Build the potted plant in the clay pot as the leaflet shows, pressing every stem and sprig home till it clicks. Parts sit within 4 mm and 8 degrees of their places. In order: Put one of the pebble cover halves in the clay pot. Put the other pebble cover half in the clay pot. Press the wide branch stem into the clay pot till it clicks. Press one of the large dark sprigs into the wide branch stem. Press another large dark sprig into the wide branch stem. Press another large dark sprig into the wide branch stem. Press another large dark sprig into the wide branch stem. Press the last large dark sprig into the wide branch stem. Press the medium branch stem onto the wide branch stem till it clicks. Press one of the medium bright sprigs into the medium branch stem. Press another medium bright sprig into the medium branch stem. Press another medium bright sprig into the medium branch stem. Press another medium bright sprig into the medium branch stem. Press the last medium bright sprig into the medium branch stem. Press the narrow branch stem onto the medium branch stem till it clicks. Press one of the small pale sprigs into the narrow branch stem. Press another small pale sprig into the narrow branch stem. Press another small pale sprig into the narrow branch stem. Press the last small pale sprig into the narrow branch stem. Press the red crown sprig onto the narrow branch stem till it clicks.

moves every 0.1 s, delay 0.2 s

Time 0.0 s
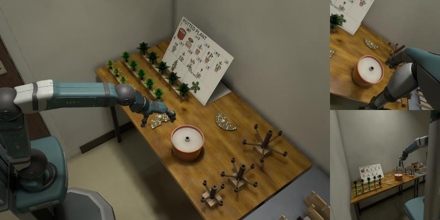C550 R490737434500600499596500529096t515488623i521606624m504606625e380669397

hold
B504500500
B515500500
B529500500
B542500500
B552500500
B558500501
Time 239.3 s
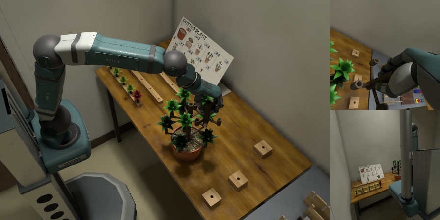C550 R533694416502599487600499509012t515533624i523560626m507560625e415639423

R486504541501492500500
R488508534501493500500
R491511526500495500500
R494510519500496500500
R497506511
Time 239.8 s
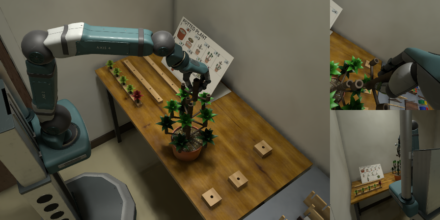C550 R525692437504599488597499525012t515533624i523560626m507560625e407638425

hold
hold
hold
R500503501502502500500
R500507501503504500500
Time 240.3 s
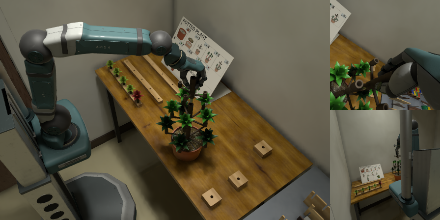C550 R523695442505599488596499528012t515533624i523560626m507560625e406638426

R500508500504505500500
R500508500503504500500
R500506500502502500500
R500506500
R500508500
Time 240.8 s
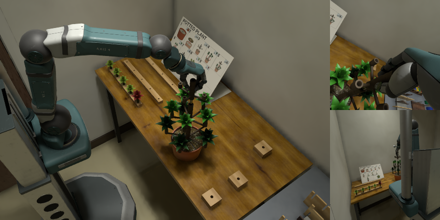C550 R523698443504600493598498522012t515533624i523560626m507560625e406638426

R500509500
R500505500500500500500
hold
Rt503522492i498487495
Rt502517494i499489496m499492496
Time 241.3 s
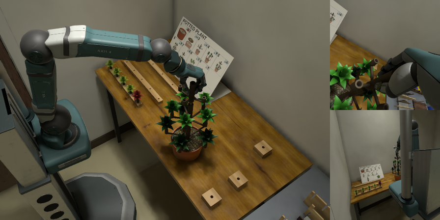C550 R523702443504600494598498521012t515533624i523560626m507560625e407638426

R500501500501501500500
R500504499504506501500
R500507498508511501500m499492497
R501506498510514501500
R500503498511514501500
R500502499510514500500
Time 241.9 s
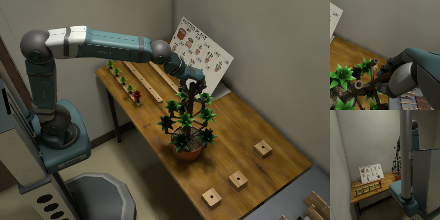C550 R523703443502600499599498513012t515532624i525559625m506560624e407638426

R499501499510513499500
R500500499506508499500
R500500500502503500500
hold
hold
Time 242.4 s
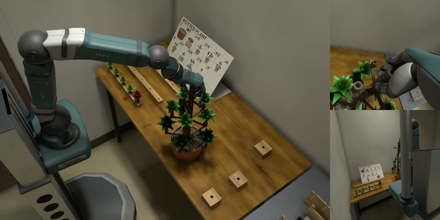C550 R523704442504599516599497489012t515532624i525559625m505560624e405638425

R499501502
R500503502499499500500t503518494
R500506502
R500508502
R500509501
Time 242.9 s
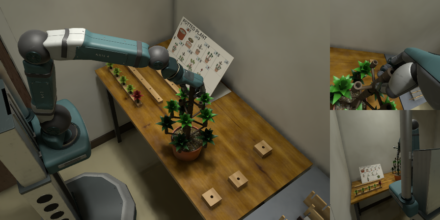C550 R523705442504599515599498490012t515532624i525559625m505560624e405638425

R500510501t503519494i497488496
R500513501t503522492i497487495m500490496
R500516501t503524491i496485494m500489495
Rt502526489i496486494
R500514501500500502500
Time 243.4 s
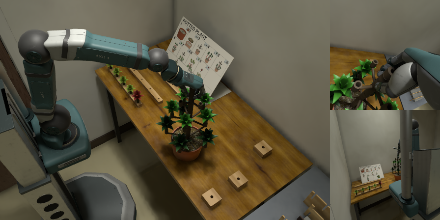C550 R523707442505599515599496490012t516533624i525559625m505560624e406638425

hold
hold
R500507501t502524491i498486495
R501501501
R501498501t502523492i498487496m501490496
R500496501
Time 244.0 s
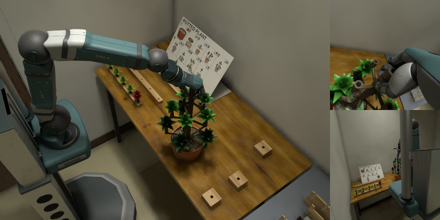C550 R523707443505599515599497490012t516533623i524559625m505560624e406638425

R500496501t502522492
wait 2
Rt501511497i498494498m500495498
Rt500501500i500501500m499500500
Rt500498500i500502500m500502500
Rt500497500i500504500m500505500
Rt500491500i501512500m501511500
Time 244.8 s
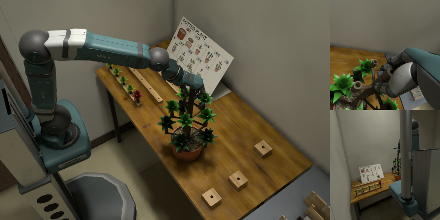C550 R523707442504599515599498490014t516532624i525560626m506561625e406638425

Rt500490500i499512500m501512500
R500501500t500493500i499508499m500506500
Rm500501500
Ri499500500
hold
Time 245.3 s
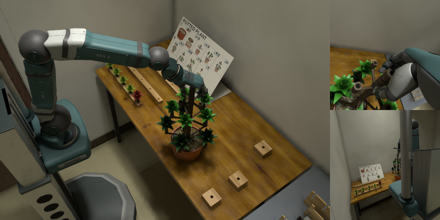C550 R523706443504599515599498490036t515522624i525572626m506573625e406638425

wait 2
R500486500
R500472500
R500469500
R500474500
R500484500
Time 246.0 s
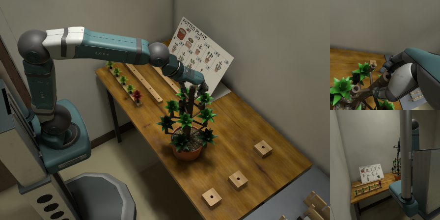C550 R523700443504599515599498490037t515521624i524572626m506572625e405638425

hold
hold
hold
Ri500502500m500499500
Rt500493502i499510502m499492496
Rt500481501i496522501m499479480
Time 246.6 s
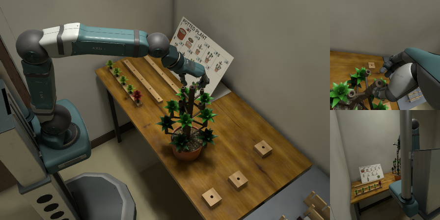C550 R523693443504599515599498490037t515521624i524572626m506572625e404638425

Rt500472499i494526499m500473461
Rt500475497i494522496m500482457
Rt500484497i495512496m501493472
Rm501498491
Rm500500496
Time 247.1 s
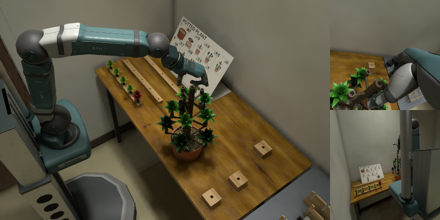C550 R523693443504599515599498490063t515495625i518601625m505544587e404638425

hold
Rm500501498
R499497501t500515501i500491500
R496489505500498500500t500517501i500489500
R490485512499496500500t500515501i500489500
